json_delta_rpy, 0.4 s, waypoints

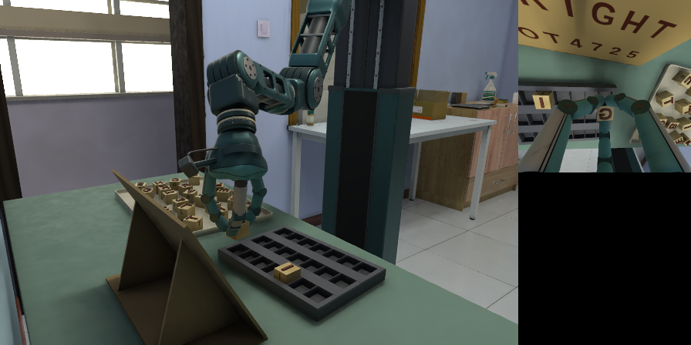R 570 150 79, -1 -13 -99, -49 -86 12, 21, tips 0 -10 153, 9 5 152, -32 19 153. Base. Camera 960 600 332, -69 -68 -27, -70 71 1

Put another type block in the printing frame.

{"arm": {"position": {"x": 0.1, "y": 76.6, "z": -6.1}, "rotation": {"roll": 0.1, "pitch": -0.5, "yaw": -4.0}, "grip": 0.04, "thumb": {"thumb_x": 0.0, "thumb_y": 3.1, "thumb_z": -1.2}, "index": {"index_x": -3.9, "index_y": -2.4, "index_z": -2.2}, "middle": {"middle_x": 13.5, "middle_y": -7.7, "middle_z": -3.8}}, "base": {"forward": 0.1, "left": 0.0, "turn_left": 0.0}}
